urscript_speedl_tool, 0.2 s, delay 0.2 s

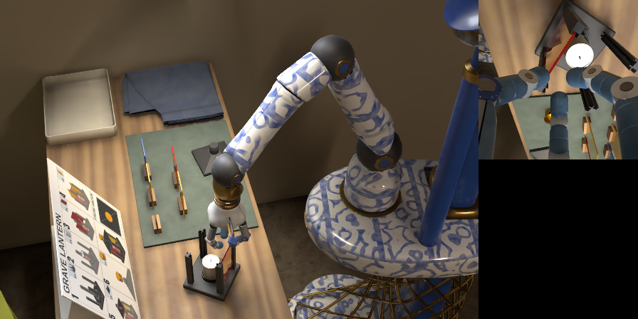R -42 1387 1048, -4 100 0, -93 -4 36, 19, tips 0 -18 146, 14 9 146, -14 9 146. Base. Camera 2384, -1 73 69, 100 1 0

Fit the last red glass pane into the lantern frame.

speedl(in_tool([-0.175, 0.149, 0.003, -0.17, -0.05, -0.36]), a=5)
rq_move(208)
set_thumb([0.000, 0.000, 0.000])
set_index([0.000, 0.000, 0.000])
set_middle([0.005, -0.002, 0.002])
set_base([0.000, 0.000, 0.00])
